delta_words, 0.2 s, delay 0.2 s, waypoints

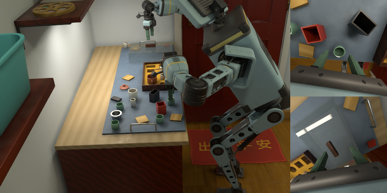R -20 775 2093, 0 100 1, 34 -1 94, 72. L 77 860 1427, 0 100 1, 18 -1 98, 62. Base. Camera 931, -4 52 86, 100 7 0

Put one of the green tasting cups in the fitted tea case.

R right 0 cw 1 L left 3 down 14 away 2 tipaway 0 B500500500
